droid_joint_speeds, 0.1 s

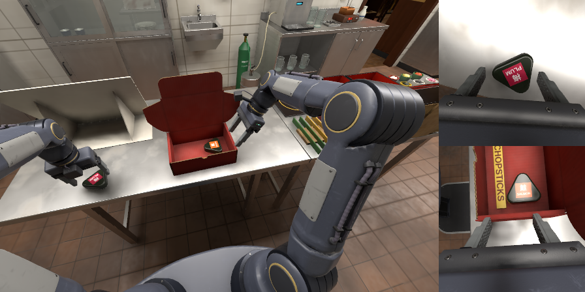R joints -11 25 -21 85 20 75 -105, 490 -185 85, -1 51 -86, 100 2 0, 70. L joints -21 17 -36 98 -11 55 5, 459 329 41, 13 3 -99, 23 -97 0, 88. Torso joints 386. Base. Camera 48 -18 548, 65 -16 -74, -23 -97 0

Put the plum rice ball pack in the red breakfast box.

[0.00, -0.01, 0.00, 0.01, 0.00, 0.00, 0.00, 0.36, 0.11, 0.12, 0.02, 0.12, 0.06, -0.25, -0.06, 0.20, 0.000, 0.000, 0.000, 0.00]
